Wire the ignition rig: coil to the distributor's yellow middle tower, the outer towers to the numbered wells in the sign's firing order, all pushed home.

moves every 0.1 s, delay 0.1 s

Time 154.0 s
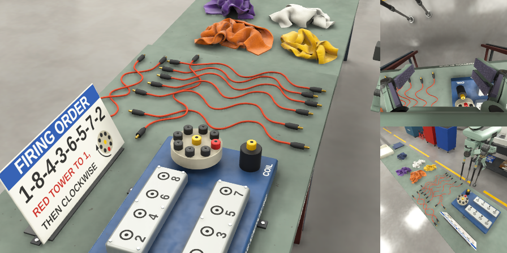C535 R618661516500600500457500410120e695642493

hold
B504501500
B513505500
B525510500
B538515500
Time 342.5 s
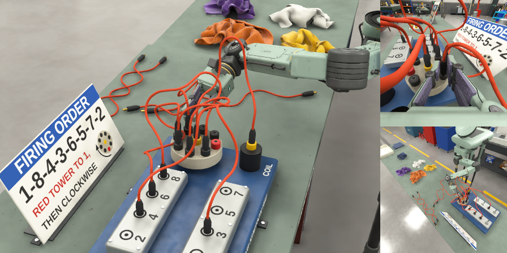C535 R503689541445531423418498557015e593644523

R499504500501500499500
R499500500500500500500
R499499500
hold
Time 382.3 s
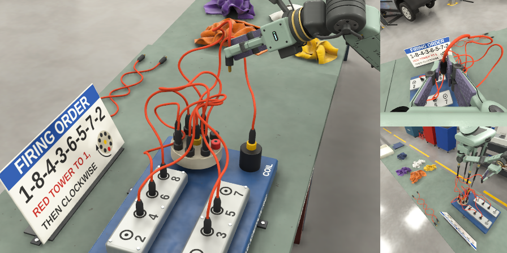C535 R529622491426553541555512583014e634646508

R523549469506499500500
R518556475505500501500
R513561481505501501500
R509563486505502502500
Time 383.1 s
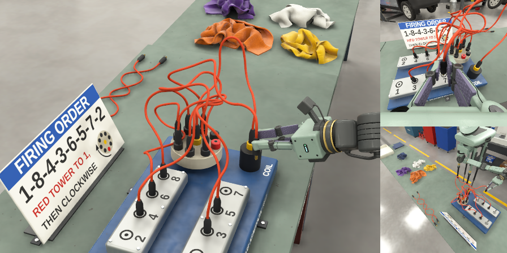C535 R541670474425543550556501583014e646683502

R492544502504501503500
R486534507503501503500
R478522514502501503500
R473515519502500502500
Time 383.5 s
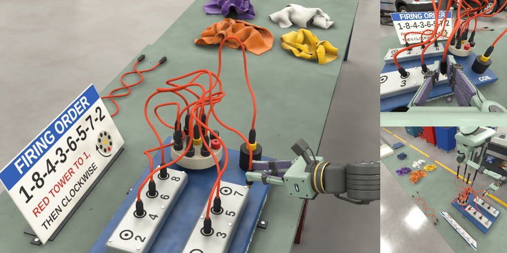C535 R537687475424536554557499582014e644693504

R473510519
R479506515
R488503508
hold
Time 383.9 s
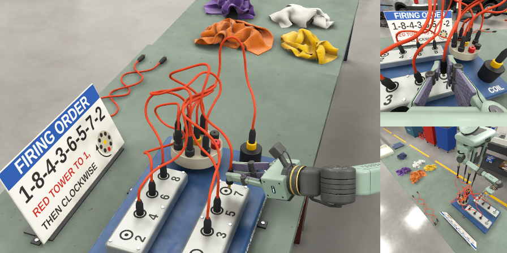C535 R527691482423534554557499582014e640696506

R500500501500500501500
hold
hold
R500504499501500499500
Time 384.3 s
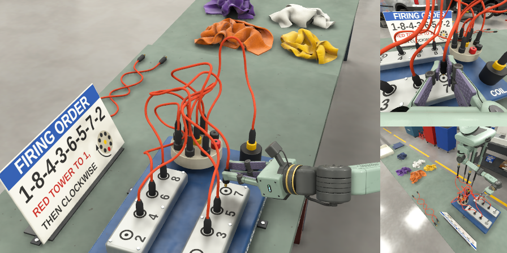C535 R527691483423534554557500582014e640696506

R500508500501500498500
R500509500
R500507500
R500507500
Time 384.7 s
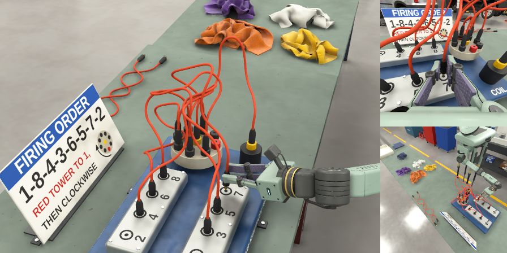C535 R527694483424535554557498582014e640697506

R500506500
R500504500
hold
hold
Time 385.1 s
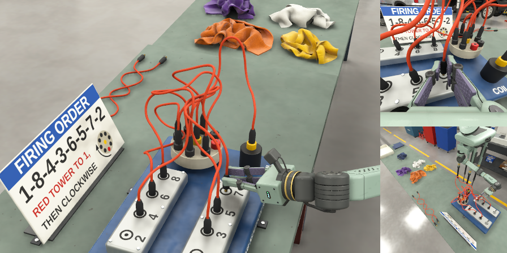C535 R527696483423534554557498582014e640698506

R499512500499500497500
R497521500498500495500
R497526500498499494500
R497528500497499494500
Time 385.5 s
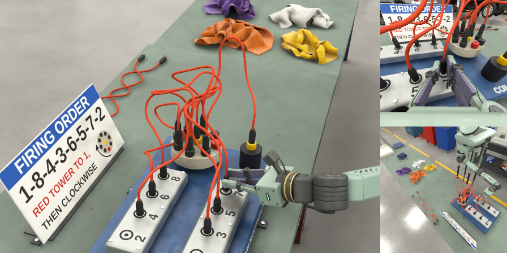C535 R527698483424536554557497582014e640698506

R497529500
R497527500
hold
R496525500
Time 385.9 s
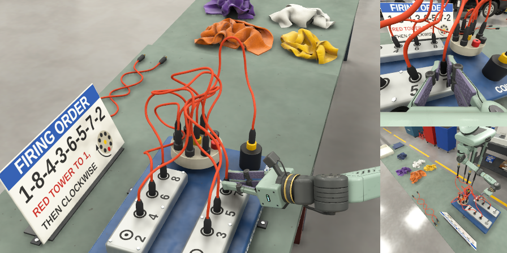C535 R527699483423535554557498582014e640699507

R497517500499500495500
R498508500500500498500
R499502500501501499500
R499498500501501500500
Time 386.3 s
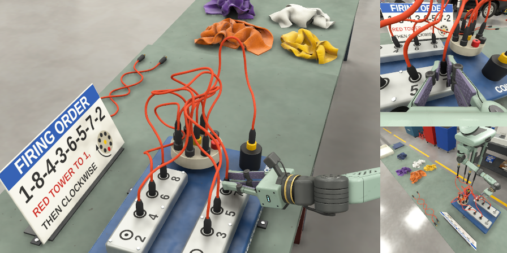C535 R527699483424535554557498582014e640700507

R499497500
hold
R500497500
hold
R500497500500500501510
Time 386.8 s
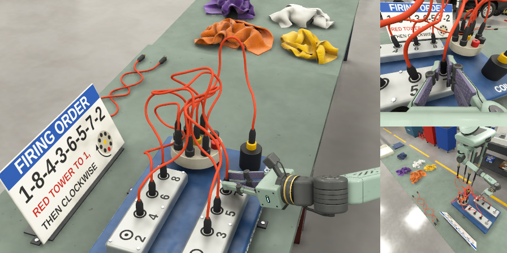C535 R527699483424535555558497582014e640699507

hold
hold
hold
R501500499
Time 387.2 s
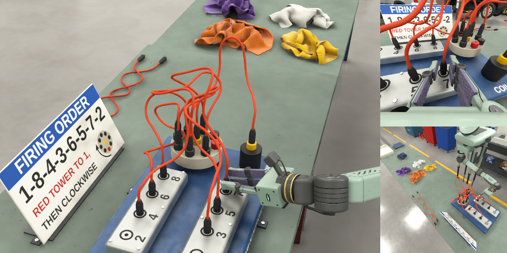C535 R527698483424534555558498582024e640699507

R510495493
R519489486500500500504
R523487486500500499500
R523487492499502496500
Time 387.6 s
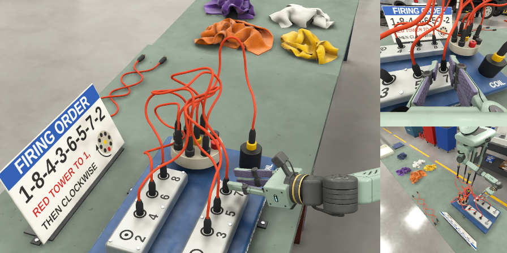C535 R533694479424535555557498582027e643697505

R524489507496506490500
R527489520493511484500
R531490533489515478500
R533492543486518475500
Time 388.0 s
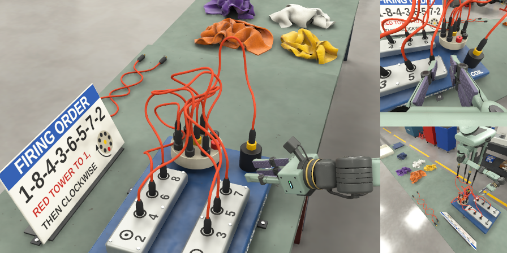C535 R542690484437550559565493576028e646691503

R531494552484516475500
R526496558483512478500e509474496
R518498563484507483500e511479497
R512500566486502488500
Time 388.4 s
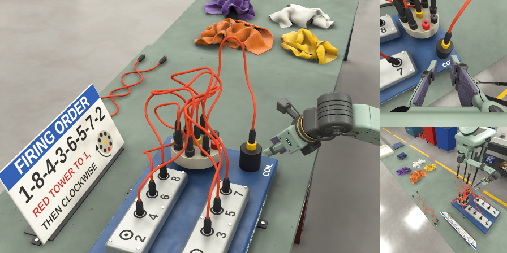C535 R555688509471581551575486565028e650677501

R506503565488496492500
R502504565490493495500
R499505567491490496500
R496506567491488498500
